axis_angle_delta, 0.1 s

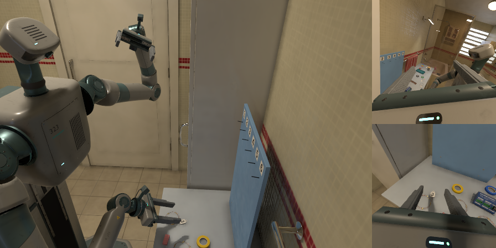R 472 79 89, 68 47 -56, 53 -85 -8, 70. L 265 309 702, 35 -94 -7, -83 -34 43, 128. Camera 648 -590 952, -17 84 -52, 98 20 1

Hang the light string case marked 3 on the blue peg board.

right position: -0.3 2.1 -2.4; rotation: -0.74 0.64 -0.23 11.1
left position: 0.0 0.0 0.0; rotation: 0.46 -0.86 -0.20 0.1
